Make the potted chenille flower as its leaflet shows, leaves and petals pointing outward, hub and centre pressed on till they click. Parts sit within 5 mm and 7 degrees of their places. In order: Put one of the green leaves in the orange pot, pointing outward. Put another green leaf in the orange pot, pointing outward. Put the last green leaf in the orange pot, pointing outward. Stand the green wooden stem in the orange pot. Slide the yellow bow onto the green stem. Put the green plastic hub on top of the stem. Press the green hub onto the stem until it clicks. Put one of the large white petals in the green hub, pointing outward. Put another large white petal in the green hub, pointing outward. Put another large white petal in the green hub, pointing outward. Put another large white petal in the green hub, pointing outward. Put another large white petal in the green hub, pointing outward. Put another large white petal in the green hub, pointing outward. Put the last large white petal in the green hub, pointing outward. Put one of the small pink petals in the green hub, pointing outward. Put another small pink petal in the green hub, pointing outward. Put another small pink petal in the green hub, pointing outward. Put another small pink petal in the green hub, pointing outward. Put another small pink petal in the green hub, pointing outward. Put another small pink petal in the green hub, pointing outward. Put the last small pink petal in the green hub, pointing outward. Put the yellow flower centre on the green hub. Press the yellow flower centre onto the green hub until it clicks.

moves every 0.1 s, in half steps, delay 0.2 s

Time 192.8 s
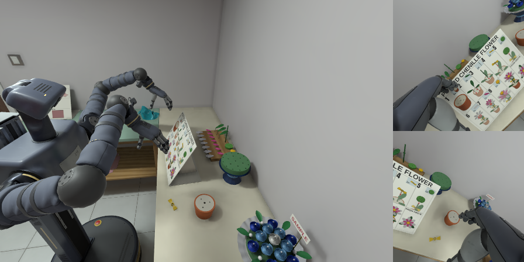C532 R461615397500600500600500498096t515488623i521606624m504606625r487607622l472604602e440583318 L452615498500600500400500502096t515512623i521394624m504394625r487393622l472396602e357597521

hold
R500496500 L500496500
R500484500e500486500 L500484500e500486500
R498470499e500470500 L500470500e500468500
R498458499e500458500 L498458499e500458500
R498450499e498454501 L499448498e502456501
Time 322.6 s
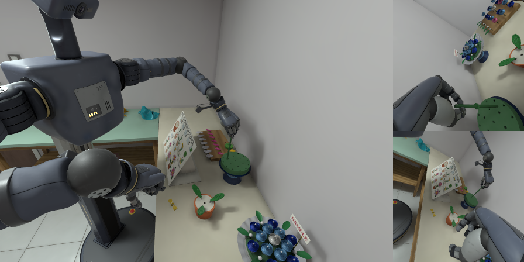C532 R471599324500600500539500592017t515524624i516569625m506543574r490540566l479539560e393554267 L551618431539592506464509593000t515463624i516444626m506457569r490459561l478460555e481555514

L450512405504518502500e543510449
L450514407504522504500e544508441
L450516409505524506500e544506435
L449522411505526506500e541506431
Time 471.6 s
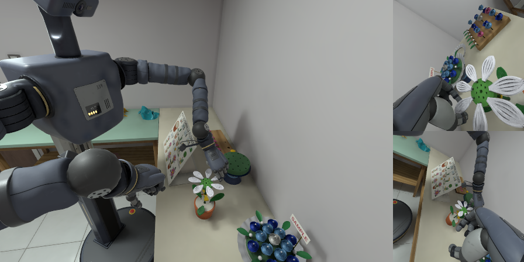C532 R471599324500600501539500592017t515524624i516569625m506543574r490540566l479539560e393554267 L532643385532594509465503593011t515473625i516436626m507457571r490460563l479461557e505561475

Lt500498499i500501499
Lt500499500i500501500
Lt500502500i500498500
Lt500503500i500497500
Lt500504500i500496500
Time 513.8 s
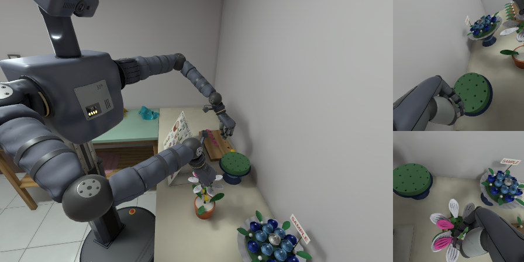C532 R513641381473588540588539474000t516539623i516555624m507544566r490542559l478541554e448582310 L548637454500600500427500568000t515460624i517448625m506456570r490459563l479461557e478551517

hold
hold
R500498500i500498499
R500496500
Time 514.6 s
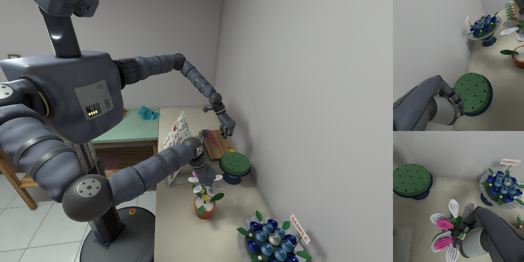C532 R513641381473588540588539474000t515540623i517554624m507544566r490542559l478541554e448581310 L548637454500600500427500568000t515460624i517448625m506456570r490459563l479461557e478551517

hold
R500492498
R500482496
R503472492
R507466487
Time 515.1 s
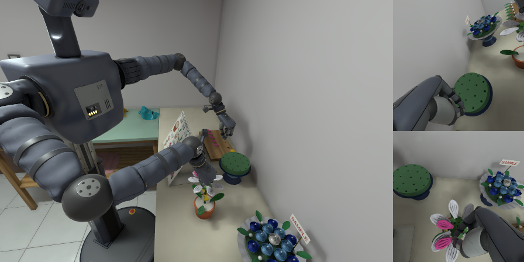C532 R513639381473588540588539474000t515540623i517554624m507544566r490542559l478541554e448581310 L548637454500600500427500568000t515460624i517448625m506456570r490459563l479461557e478551517

R512464483e505472489
R512466483e505474491
R507480487
hold
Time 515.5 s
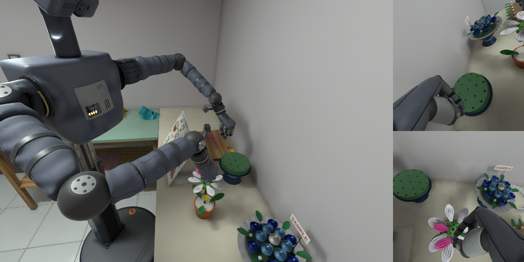C532 R515633379473588540588539474000t515540623i517554624m507544566r490542559l478541554e448577308 L548637454500600500427500568000t515460624i517448625m506456570r490459563l479461557e478551517

R500500500
hold
R500496500
R500480498
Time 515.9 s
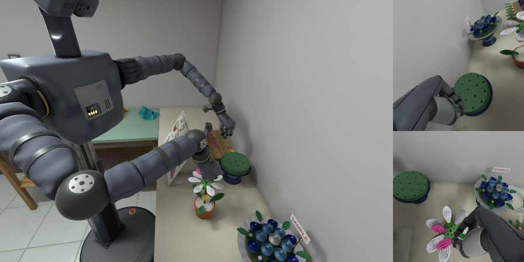C532 R516630377473588540588539474000t515540623i517554624m507544566r490542559l478541554e449575307 L548637454500600500427500568000t515460624i517448625m506456570r490459563l479461557e478551517

R497458494500498498500
R496434482499496490500
R493418469498492480500
R488426445497488470500
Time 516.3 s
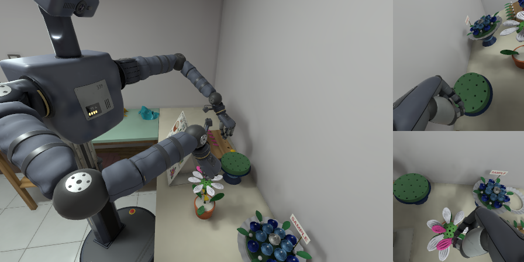C532 R515624376474588539589538475000t515540623i517554624m507544566r490542559l478541554e449573306 L548637454500600500427500568000t515460624i517448625m506456570r490459563l479461557e478551517

R484442427498484460500e438482422
R481462415499482454500e413498412
R481480411503482451500e397514418
R481494413507482451500e386524427
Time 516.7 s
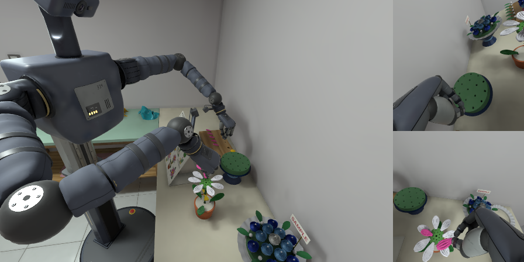C532 R514609364494593536598513483000t515540623i517554624m507544566r490542559l478541554e440568293 L548637454500600500427500568000t515460624i517448625m506456570r490459563l479461557e478551517

R483502415511482451500e381528440
R484510423515482448500e385530456
R485518433521484448500e396528470
R488522443527486449500
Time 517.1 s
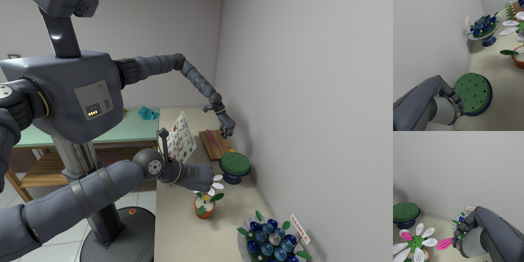C532 R511608345523588542597476496000t515540623i517554624m507544566r490542559l478541554e416572277 L548637454500600500427500568000t515460624i517448625m506456570r490459563l479461557e478551517

R491526449531486451500
R494530456535488452500t500502500
R496532464539488454500
R497536474542488459500i500497499
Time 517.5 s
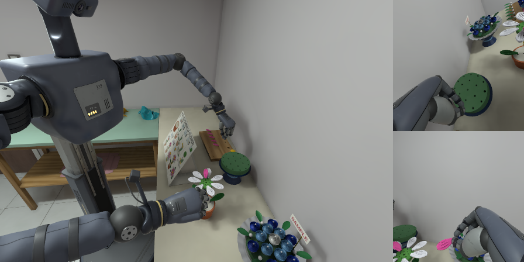C532 R509612334547564561582442498000t515540623i517554624m507544566r490542559l478541554e399576272 L548636454500600500427500568000t515460624i517448625m506456570r490459563l479461557e478551517

R498536480544490463500
R499534488545494471500
R497530494540494478500t500503499
R498524498532496483500
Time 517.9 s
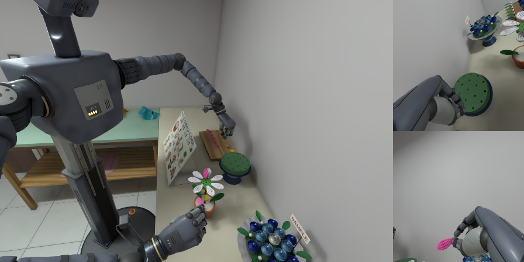C532 R509617329555531578564425485000t515539624i516554624m507544566r490542559l478541554e402585277 L548637454500600500427500568000t515460624i517448625m506456570r490459563l479461557e478551517

R498520500527498489500
R500512500516498494500
R500502500506500497500
hold
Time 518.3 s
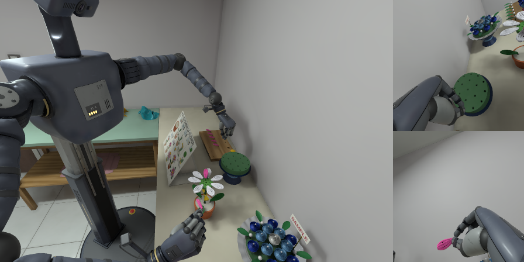C532 R508622328554503584555423467000t515540624i516554624m507544566r490542559l478541554e408597286 L548637454500600500427500568000t515460624i517448625m506456570r490459563l479461557e478551517

R500500500 Li500502499
hold
L500498496t500498499
Re500502500 L495494474503494506500t501502500i500498501m500500501e509508493
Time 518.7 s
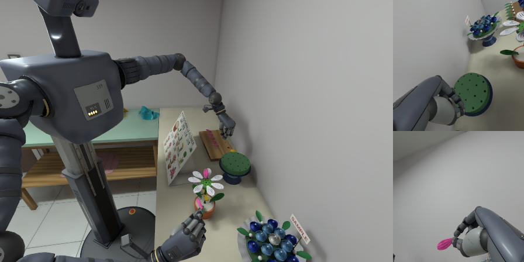C532 R508622328554500584554424465000t515540624i516554624m507544566r490542559l478541554e409598287 L548637454500600500427500568000t515460624i517448625m506456570r490459563l479461557e478551517

L491488449507486511500t500511500i499489501m500500502r500500502l500500502e522504478
L486482425510480517500t500516500i498483500m500500504
L484476405510476521500r500500502
L481476397510472523500r500500502l500500501
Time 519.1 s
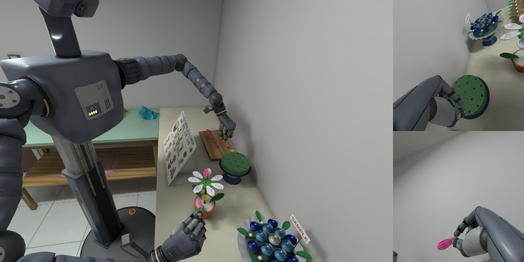C532 R509622328554500584554423465000t515540624i516554624m507544566r490542559l478541554e409598287 L547636449495600502424495564000t515463624i517445626m506456571r490459563l479461557e480551515

L479478398511470525500r500501501
L480478400509470527500e559478411
L480478400507470529500t500500501i500499500
L482480401505468532500
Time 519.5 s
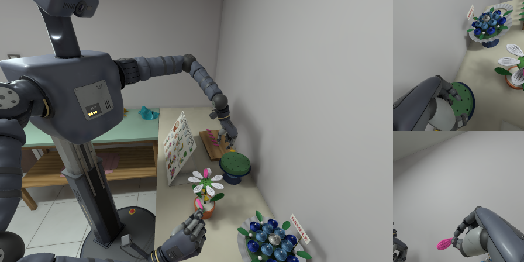C532 R509622328554500584554424465000t515540624i516554624m507544566r490542559l478541554e409598287 L542630425475596507414474544018t515476624i515431626m507456575r490460566l478461559e493549500

L480482402503468534500
L480484404501466534500
L480484406498466534500e525506411
L481488410494464537500e518512420
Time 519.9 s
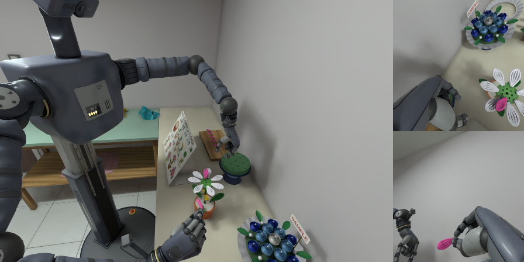C532 R509622328554500584554424465000t515540624i516554624m507544566r490542559l478541554e409598287 L536625403451587502415452522018t515476625i515430626m507456575r490460566l478461559e504546480

L479488412492462539500e511518431
L477492416488462539500
L480494422484462540500
L479500430480460540500
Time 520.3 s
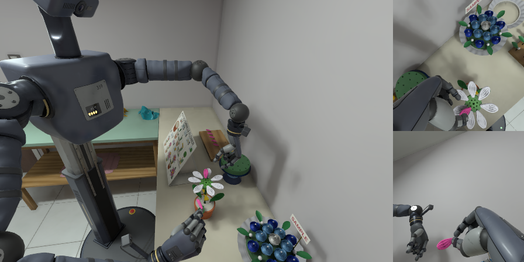C532 R509622328554500584554424465000t515540624i516554624m507544566r490542559l478541554e409598287 L531622382430569481429429503018t515476625i515430626m507456575r490460566l478461559e508549462

L478502438476458539500
L479506448471458535500
L479510456467458534500
L478514466465460532500e488552539
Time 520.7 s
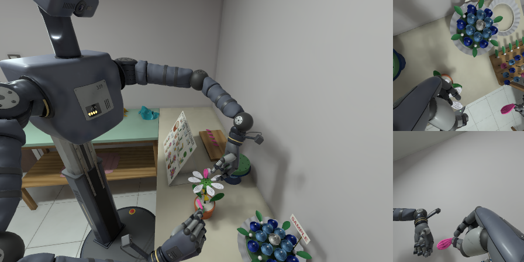C532 R509622328554500584554424465000t515540624i516554624m507544566r490542559l478541554e409598287 L526621366424541450453412498018t515476625i515430626m507456575r490460566l478461559e508558456

L479516474466464526500
L477512474477478514500
L475508470490490505500
L482504478
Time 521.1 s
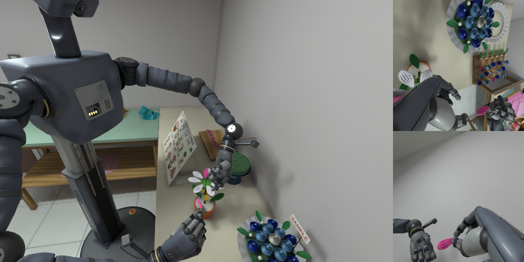C532 R509622328554500584554424465000t515540624i516554624m507544566r490542559l478541554e409598287 L522622358435513425471405508018t515476625i515430626m507456575r490460566l478461559e506569462

hold
L500500500
hold
hold
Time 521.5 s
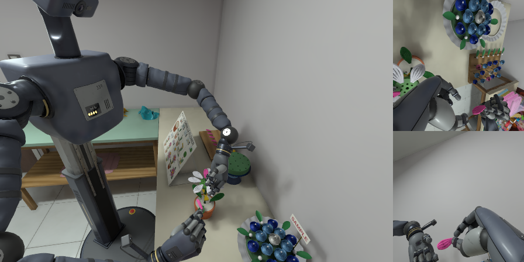C532 R509622328554500584554424465000t515540624i516554624m507544566r490542559l478541554e409598287 L519623353438509422473404511018t515476625i515430626m507456575r490460566l478461559e505572462

hold
hold
L500500502
hold
